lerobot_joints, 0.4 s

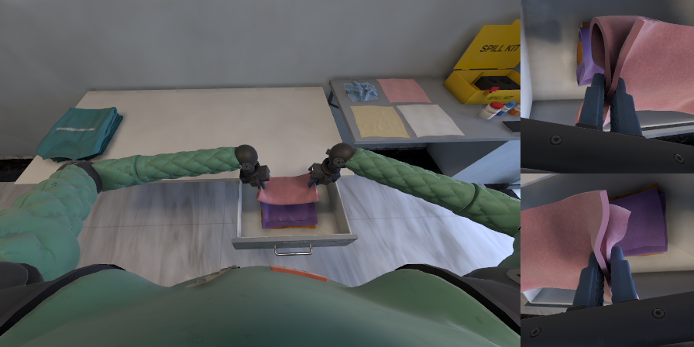R joints 33 59 -62 123 64 -71 57, 544 -228 872, 0 28 -96, -1 -96 -28, 9. L joints 51 37 -84 120 57 -74 78, 537 -7 869, -1 -27 -96, -4 -96 27, 8. Torso joints 834. Base. Head 0 56. Camera 133 -3 1581, 55 0 -83, 0 -100 0
{"right_j1.pos": 32.8, "right_j2.pos": 59.3, "right_j3.pos": -61.7, "right_j4.pos": 123.4, "right_j5.pos": 63.6, "right_j6.pos": -71.4, "right_j7.pos": 57.0, "right_grip.pos": 8, "left_j1.pos": 50.6, "left_j2.pos": 37.2, "left_j3.pos": -83.9, "left_j4.pos": 119.8, "left_j5.pos": 56.7, "left_j6.pos": -73.7, "left_j7.pos": 78.2, "left_grip.pos": 8, "t1.pos": 834.3, "forward.pos": 0.0, "left.pos": 0.0, "turn_left.pos": 0.0, "pan.pos": 0.0, "tilt.pos": 56.1}

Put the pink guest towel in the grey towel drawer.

{"right_j1.pos": 27.6, "right_j2.pos": 61.9, "right_j3.pos": -63.1, "right_j4.pos": 122.5, "right_j5.pos": 60.4, "right_j6.pos": -65.6, "right_j7.pos": 54.6, "right_grip.pos": 4, "left_j1.pos": 46.3, "left_j2.pos": 34.6, "left_j3.pos": -86.2, "left_j4.pos": 118.1, "left_j5.pos": 50.5, "left_j6.pos": -72.1, "left_j7.pos": 80.3, "left_grip.pos": 4, "t1.pos": 834.0, "forward.pos": 0.0, "left.pos": 0.0, "turn_left.pos": 0.0, "pan.pos": 0.0, "tilt.pos": 56.0}
